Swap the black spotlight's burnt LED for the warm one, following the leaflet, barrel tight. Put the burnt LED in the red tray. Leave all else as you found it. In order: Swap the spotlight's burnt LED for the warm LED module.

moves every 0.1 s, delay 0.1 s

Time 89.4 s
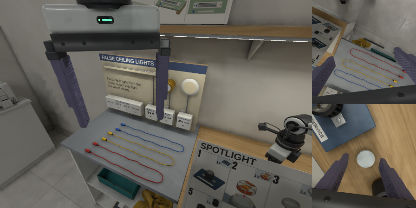C532 R619642333500600500585500552065e631543266 L486542300500600500401500484128e422488261

hold
R500500500
R500501501500500500494
R500508501
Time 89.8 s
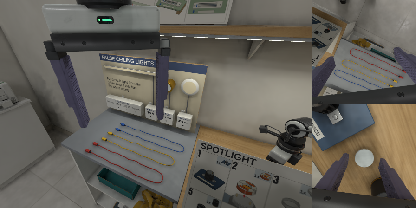C532 R620643333500600500585500552065e631544266 L486542300500600500401500484128e422488261

R500515501
R500513500
R500506500
hold
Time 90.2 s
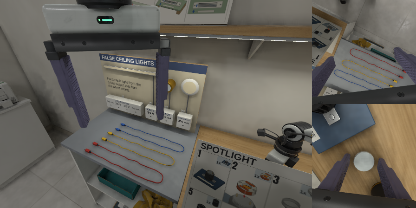C532 R619648333500600500585500552059e630545268 L486542300500600500401500484128e422488261

hold
R500500500500500500474
hold
hold
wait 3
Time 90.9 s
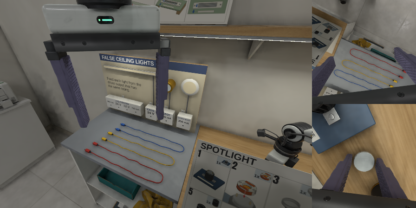C532 R619648333500600500585500552043e630545268 L486542300500600500401500484128e422488261

hold
hold
R500494500
R500489500
R500487500
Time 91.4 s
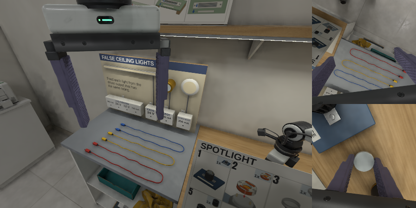C532 R619647333500600500585500552042e630545267 L486542300500600500401500484128e422488261

R500489500
R500493500
hold
hold
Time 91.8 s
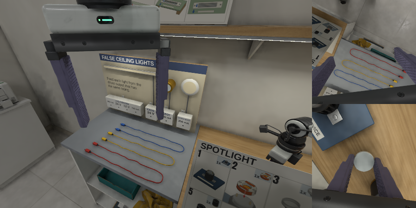C532 R620643333500600500585500552042e631544266 L486542300500600500401500484128e422488261

hold
R492487503
R484473506
R478463508
R474459508
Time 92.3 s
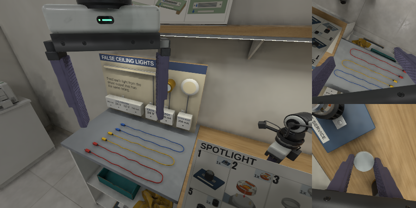C532 R616637334500600500585500552042e631543265 L486542300500600500401500484128e422488261

R470460510
R465465512
R458478514
R455492515
